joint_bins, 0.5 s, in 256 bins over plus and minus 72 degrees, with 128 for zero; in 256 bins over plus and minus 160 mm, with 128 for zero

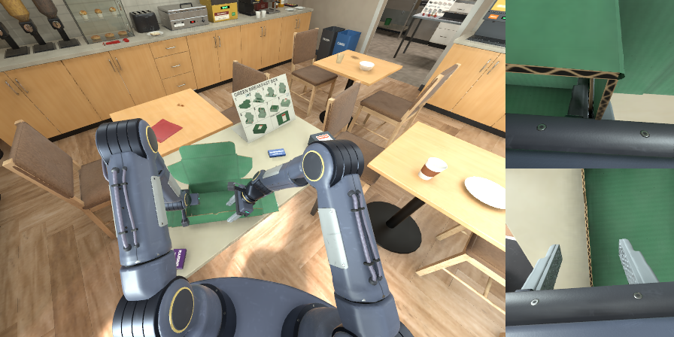R joints -30 66 -5 89 45 34 63, 421 163 72, -16 58 -80, 96 28 2, 64. L joints 9 49 -24 115 -8 -23 1, 479 367 18, 52 16 -84, -29 96 0, 3. Torso joints 569. Base. Camera 48 12 780, 66 10 -75, 15 -99 0

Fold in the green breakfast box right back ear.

120 122 104 118 110 143 144 149 128 128 128 128 128 128 128 10 128 128 128 128
